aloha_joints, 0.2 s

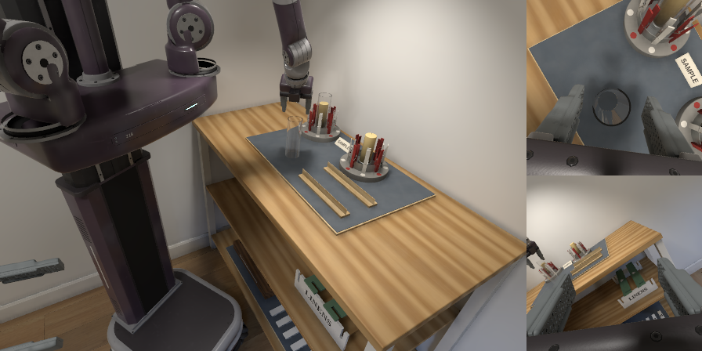R joints 79 56 45 74 -132 -89 -154, 258 -346 1019, 60 79 -7, 72 -58 -38, 94. L joints 44 -2 74 91 -78 25 -40, 222 471 1008, -15 43 -89, 95 33 0, 67. Torso joints 855. Base. Camera 625 -408 1408, -42 70 -57, 85 52 2
[0.762, -0.040, 1.288, 1.588, -1.368, 0.442, -0.701, 0.71, 1.384, 0.978, 0.787, 1.289, -2.306, -1.560, -2.688, 1.00, 0.855, 0.000, 0.000, 0.000]

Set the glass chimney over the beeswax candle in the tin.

[0.762, -0.014, 1.332, 1.534, -1.399, 0.440, -0.667, 0.71, 1.384, 0.977, 0.787, 1.289, -2.306, -1.560, -2.688, 1.00, 0.855, 0.000, 0.000, 0.000]
